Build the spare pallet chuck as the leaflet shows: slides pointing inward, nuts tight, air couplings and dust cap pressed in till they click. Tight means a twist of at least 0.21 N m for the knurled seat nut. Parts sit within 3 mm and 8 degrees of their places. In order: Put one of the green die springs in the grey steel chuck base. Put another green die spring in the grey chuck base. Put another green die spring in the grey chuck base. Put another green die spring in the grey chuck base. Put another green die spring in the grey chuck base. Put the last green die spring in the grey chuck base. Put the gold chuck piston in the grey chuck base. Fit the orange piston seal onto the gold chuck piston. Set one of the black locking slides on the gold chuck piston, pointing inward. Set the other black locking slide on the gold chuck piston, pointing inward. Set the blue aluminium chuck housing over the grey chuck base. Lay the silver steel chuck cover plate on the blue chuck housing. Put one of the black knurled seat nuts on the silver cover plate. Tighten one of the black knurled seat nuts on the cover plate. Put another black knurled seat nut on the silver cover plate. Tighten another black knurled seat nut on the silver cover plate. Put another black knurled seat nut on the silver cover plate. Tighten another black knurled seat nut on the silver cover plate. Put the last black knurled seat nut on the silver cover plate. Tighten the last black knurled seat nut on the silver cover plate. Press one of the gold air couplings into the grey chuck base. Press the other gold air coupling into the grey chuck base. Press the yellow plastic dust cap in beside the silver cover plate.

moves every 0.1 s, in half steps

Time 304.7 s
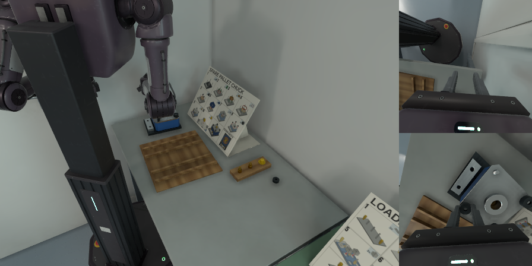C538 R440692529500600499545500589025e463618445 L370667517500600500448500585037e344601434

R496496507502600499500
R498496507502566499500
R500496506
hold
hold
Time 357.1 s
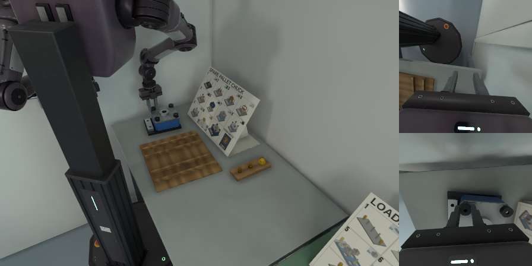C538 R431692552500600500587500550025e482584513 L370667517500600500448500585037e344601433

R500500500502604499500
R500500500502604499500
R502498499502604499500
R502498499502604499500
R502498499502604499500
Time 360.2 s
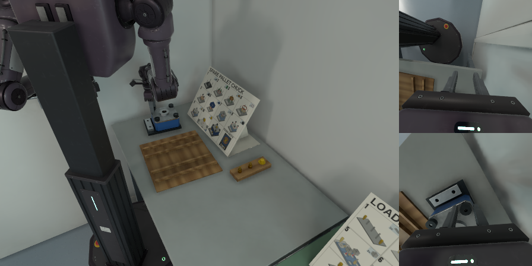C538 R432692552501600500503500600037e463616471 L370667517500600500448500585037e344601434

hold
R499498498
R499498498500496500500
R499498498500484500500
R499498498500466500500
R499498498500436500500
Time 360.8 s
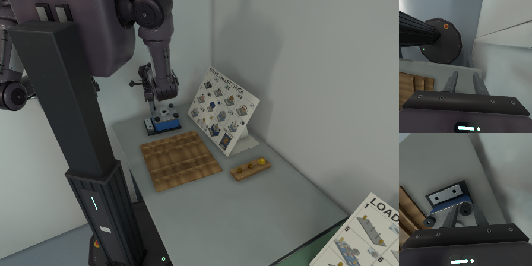C538 R431692552501600500489500599037e463616471 L370667517500600500448500585037e344601434

R499500498500408500500e522494525
R501500498498396501500
R503498497498394501500
R499498498500394500500
R499498498500394500500e526480542
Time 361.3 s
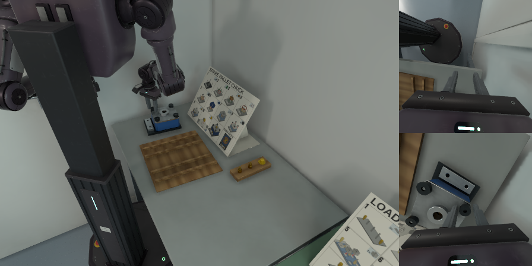C538 R431692552501600501412500547037e470613479 L370667517500600500448500585037e344601434

R501498498498396501500
R502498499498396501500
R501500498498396501500
R501498498498396501500
R501498498500396500500
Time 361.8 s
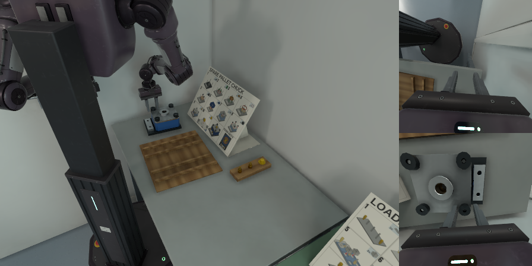C538 R431692552500600500414500449037e476607490 L370667517500600500448500585037e343601434

R499498498500394500500
R499498498500394500500
R502498499500396500500
R501500498499396498500
R499498498499394498500
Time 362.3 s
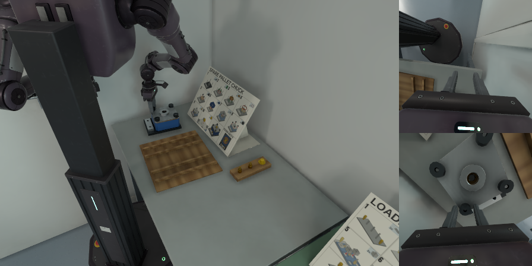C538 R431692552501600501498501400037e481600499 L370667517500600500448500585037e343601434

R499498498498394501500
R500498500498396501500
R499498498500396500500
R499498498500394500500
R501498498500394500500
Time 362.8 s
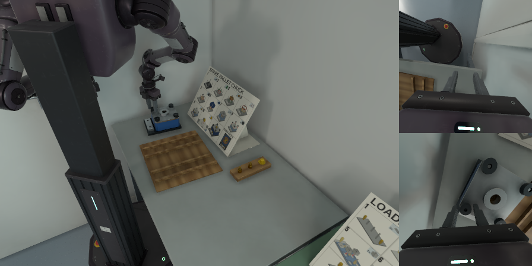C538 R431692552501600500584499446037e482592507 L370667517500600500448500585037e343601434

R499498498500394500500
R499498498500394500500
R500498500498394501500
R502498499498394501500
R501498498500394500500
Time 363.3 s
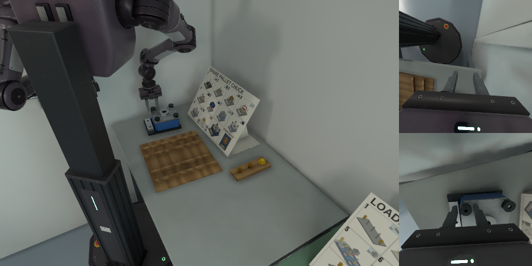C538 R431692552501600500594500535037e481584513 L370667517500600500448500585037e343601434

R499498496500394500500
R499498498500396500500
R501498498500396500500
R501498498500402500500
R502498499500440500500
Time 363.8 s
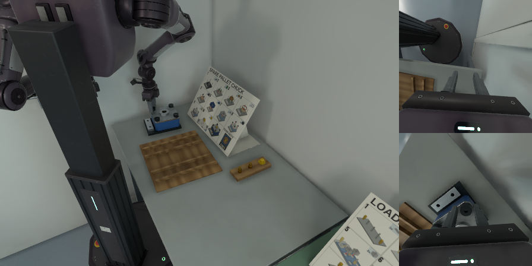C538 R431692552501600501511499599037e479576519 L370667517500600500448500585037e343601434

R499498498500480500500
hold
R501498498500500500463
hold
hold
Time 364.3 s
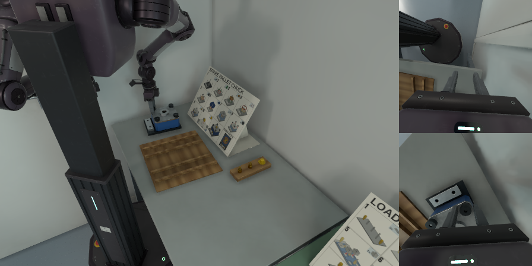C538 R431692552501600500502500600037e478575519 L370667517500600500448500585037e343601434

hold
hold
hold
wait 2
R499498498500544500500
R499498498500588500500
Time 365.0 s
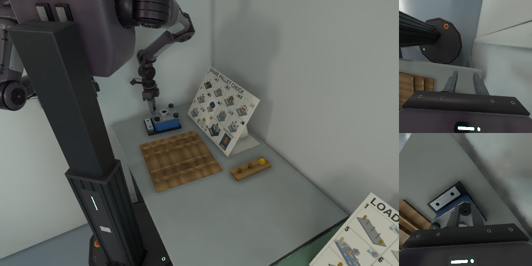C538 R431692552501600500525500597025e479576519 L370667517500600500448500585037e343601434

R499498496501602502500
R499498496501602502500
R499498496500600500500
R499498496502602499500
R499498496502602501500
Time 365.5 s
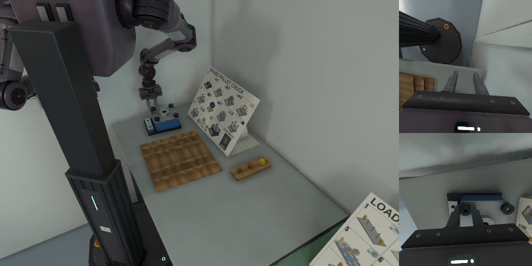C538 R431692553501600500595499533025e481584513 L370667517500600500448500585037e343601433

R499498496502602501500
R499498496500602500500
R498498494500600500500
R496498495502600499500
R496498495500602500500
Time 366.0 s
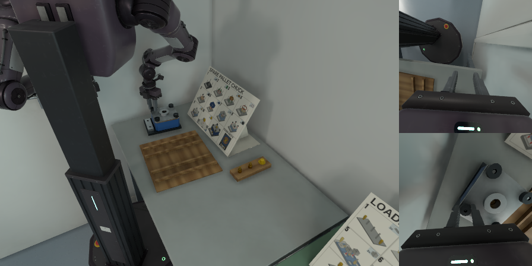C538 R431692553501600500585499448025e482592507 L370667517500600500448500585037e343601433

R496498495501602502500
R496498495502602501500
R497498497502602501500
R497498497501602502500
R495498497501600502500
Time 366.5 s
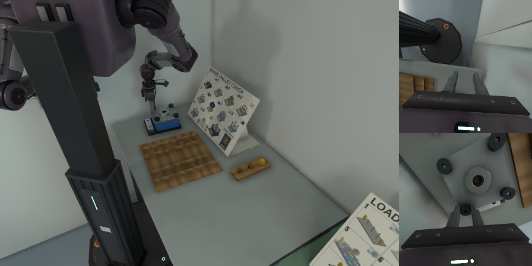C538 R432692552501600500494500400025e481599500 L370667517500600500448500585037e343601433

R495498497502600501500
R495498497502602501500e489522476
R495498497502602501500
R495498497502602501500
R496498499502602501500
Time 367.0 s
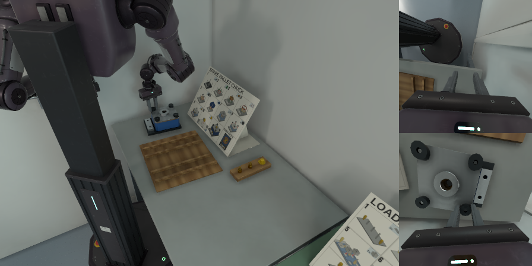C538 R431692552500600500414500450025e477606492 L370667517500600500448500585037e344601433

R496498499502600499500
R498498499502600499500
R498498499502602499500
R498498499502602499500
R498498499502602499500
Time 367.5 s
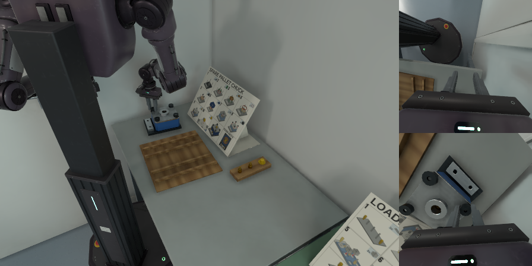C538 R431692552500600499406500534025e470612481 L370667517500600500448500585037e344601434

R498498499502602499500
R498498499502602499500
R499498498502602499500e483508476
R499498498502602499500
R499496498502594499512
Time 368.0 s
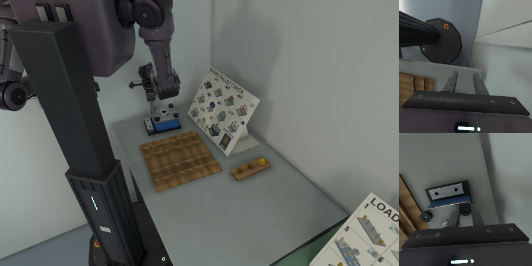C538 R431692552500600500486500599025e464615473 L370667517500600500448500585037e344601434

R499496496502558499500
hold
hold
hold
hold
hold
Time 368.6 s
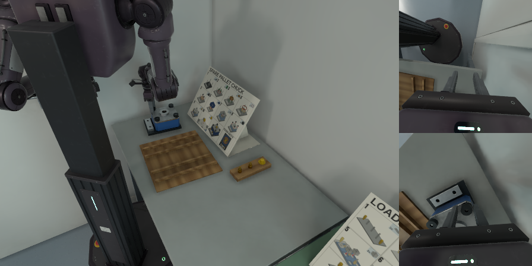C538 R431692552501600500502500600037e463616471 L370667517500600500448500585037e344601434

R500500500
R500500500500494500500
R499498498500458500500
R499498498500418500500
R501500498500400500500
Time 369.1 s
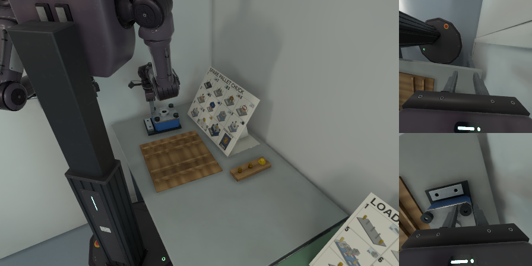C538 R431692552501600500470500595037e465615473 L370667517500600500448500585037e344601434

R503500497498398501500e524490533
R501498498498400501500
R502498499498400501500
R501498498500400500500
R499498498500400500500
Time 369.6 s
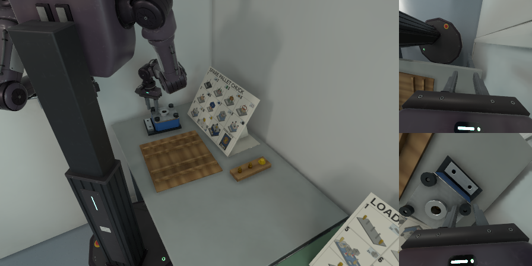C538 R431692552501600501404500528037e471612481 L370667517500600500448500585037e344601434

R499498498498398501500e524474547
R502498499498398501500
R502498499498400501500
R501500498500400500500
R499498498500400500500
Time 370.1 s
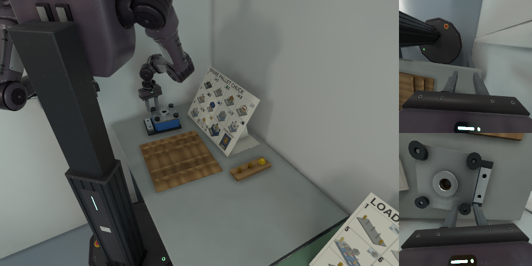C538 R431692552500600500418500443037e478605492 L370667517500600500448500585037e344601434

R499498498500400500500
R501498498500400500500
R501498498499398498500
R499498498499398498500
R499498498498400501500
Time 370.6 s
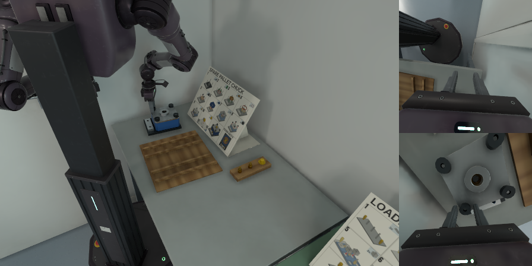C538 R431692552501600501502501400037e481598501 L370667517500600500448500585037e343601434

R499498498498400501500
R499498498500400500500
R499498498500398500500
R502498499500398500500
R500498500500398500500
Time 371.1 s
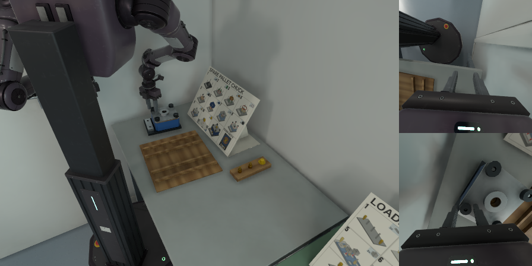C538 R431692552501600500589500454037e482591508 L370667517500600500448500585037e343601434

R499498498500400500500
R499498498500400500500
R501498498498398501500
R501498498498398501500
R501498498500400500500
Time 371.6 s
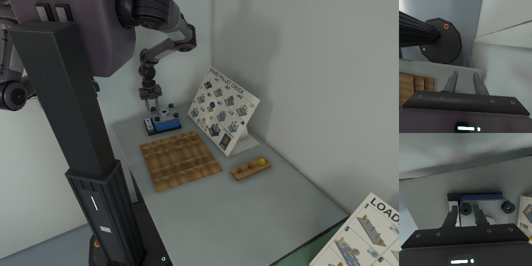C538 R431692552500600500588500548037e481583514 L370667517500600500448500585037e343601434

R499498498500400500500
R499498498500398500500
R499498498500398500500
R501498498500406500500
R501498498500442500500
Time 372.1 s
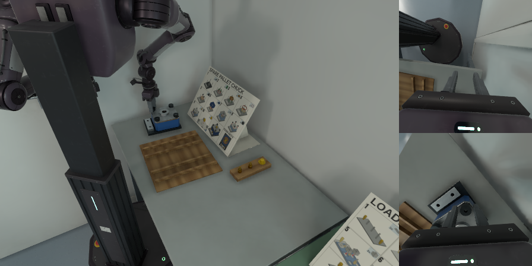C538 R431692552500600500511500599037e478575519 L370667517500600500448500585037e343601434

R499498498
R501498498500498500500
R501498498500500500463
hold
hold
hold
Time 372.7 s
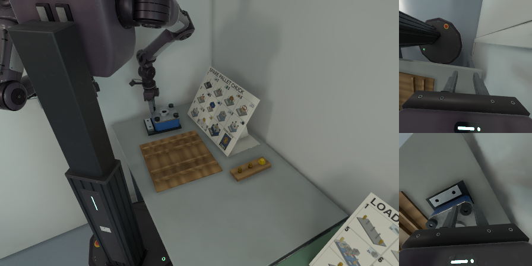C538 R431692552500600500502500600032e478575520 L370667517500600500448500585037e343601434

hold
R501500498
hold
hold
R501500498500544500500
R501500498500588500500
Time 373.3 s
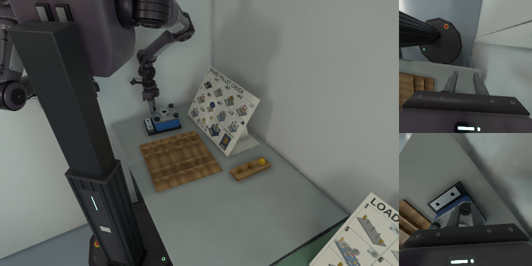C538 R431692552500600500515500599025e479576519 L370667517500600500448500585037e343601434

R501500498500602500500
R501500496500602500500
R501500496502602499500
R501500496502604499500
R498500494500604500500
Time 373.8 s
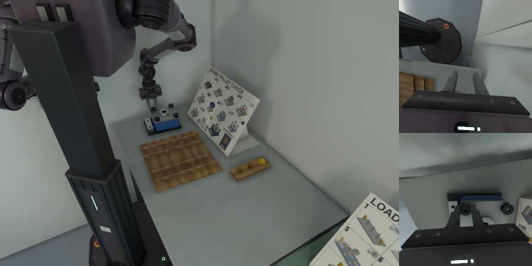C538 R431692553501600500591499542025e481584513 L370667517500600500448500585037e343601433

R498500494501602502500
R498500494502602501500
R498500494500602500500
R498500494500602500500
R496500495501602502500
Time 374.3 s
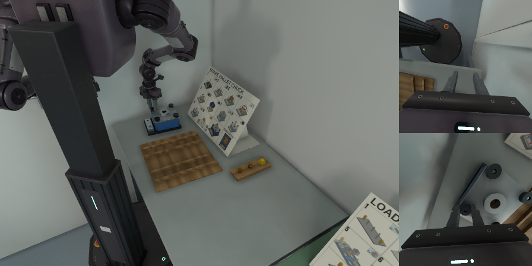C538 R432692553501600500580499440025e482592507 L370667517500600500448500585037e343601433

R496498495501602502500
R496498495501602502500
R495498495502602501500
R495498495502602501500
R495498497501602502500
